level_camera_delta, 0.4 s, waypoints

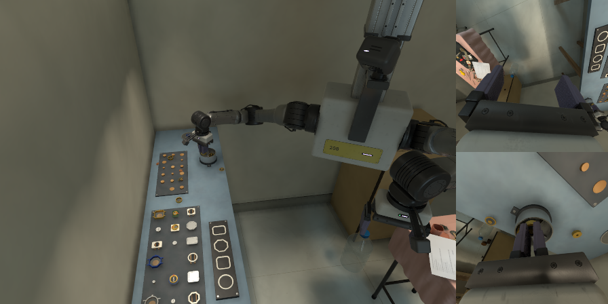R -135 832 1133, 0 100 0, -79 0 61, 9. L 359 528 394, 0 100 0, -93 0 36, 94. Camera 914, -1 60 80, 100 1 0

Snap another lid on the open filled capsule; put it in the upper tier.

R504518504500500500498 L500500500500500500500
